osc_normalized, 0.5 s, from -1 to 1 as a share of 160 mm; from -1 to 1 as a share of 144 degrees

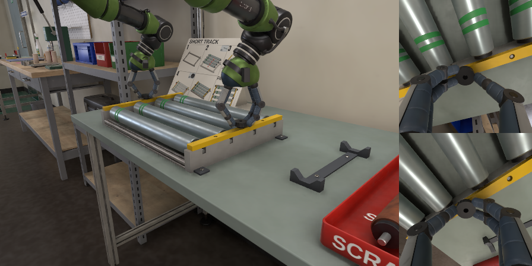R 525 -127 902, 1 -2 -100, 87 -49 2, 23, tips 0 -21 144, 12 19 146, -12 19 146. L 528 340 902, 1 -1 -100, -89 45 -1, 23, tips 0 22 144, 12 -19 146, -12 -19 146. Base. Camera 16 -572 1111, 61 72 -34, 76 -65 -3

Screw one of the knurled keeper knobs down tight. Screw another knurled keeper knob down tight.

[0.003, 0.005, 0.000, 0.000, 0.000, -0.440, 0.87, 0.000, 0.000, 0.000, 0.000, 0.000, 0.000, 0.000, 0.000, 0.000, 0.001, -0.002, 0.001, -0.001, 0.000, -0.442, 0.87, 0.000, 0.000, 0.000, 0.000, -0.007, 0.004, 0.000, -0.006, 0.003, 0.000, 0.000, 0.000]
